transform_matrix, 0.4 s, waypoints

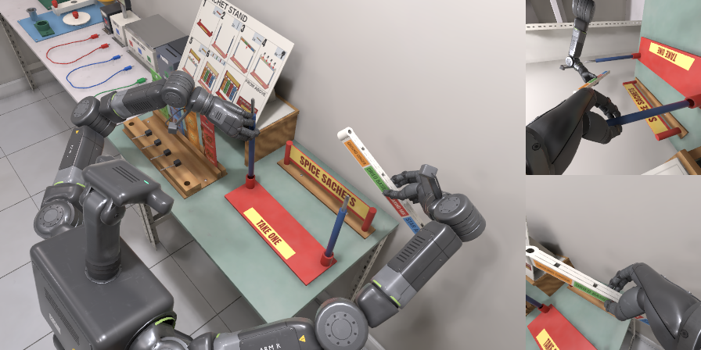R 688 -290 271, -11 70 -71, 99 15 0, 15, tips 16 32 124, 24 62 125, 6 62 125, -10 43 56, -21 40 53. L 590 97 258, 79 -16 -59, 18 98 -3, 12, tips 15 -33 125, 24 -60 126, 7 -61 126, -10 -42 57, -21 -39 53. Base. Camera 13 -479 1003, 49 44 -75, 71 -70 5
right matrix: -0.110 0.988 -0.108 0.688 0.699 0.154 0.698 -0.290 0.706 0.001 -0.708 0.271; gripper: 0.015; thumb: 0.016 0.032 0.124; index: 0.024 0.062 0.125; middle: 0.006 0.062 0.125; ring: -0.010 0.043 0.056; little: -0.021 0.040 0.053
left matrix: -0.583 0.179 0.793 0.590 0.083 0.983 -0.161 0.097 -0.808 -0.027 -0.588 0.258; gripper: 0.012; thumb: 0.015 -0.033 0.125; index: 0.024 -0.060 0.126; middle: 0.007 -0.061 0.126; ring: -0.010 -0.042 0.057; little: -0.021 -0.039 0.053
base: 0.000 0.000 0.000

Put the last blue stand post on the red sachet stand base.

right matrix: -0.109 0.988 -0.108 0.688 0.699 0.154 0.698 -0.291 0.707 0.001 -0.707 0.272; gripper: 0.000; thumb: 0.017 0.048 0.119; index: 0.023 0.055 0.122; middle: 0.006 0.055 0.121; ring: -0.011 0.044 0.055; little: -0.020 0.040 0.053
left matrix: -0.578 0.190 0.794 0.590 0.089 0.981 -0.170 0.098 -0.811 -0.028 -0.584 0.242; gripper: 0.000; thumb: 0.017 -0.050 0.119; index: 0.022 -0.051 0.123; middle: 0.006 -0.054 0.123; ring: -0.010 -0.042 0.056; little: -0.020 -0.039 0.053
base: 0.000 0.001 0.000
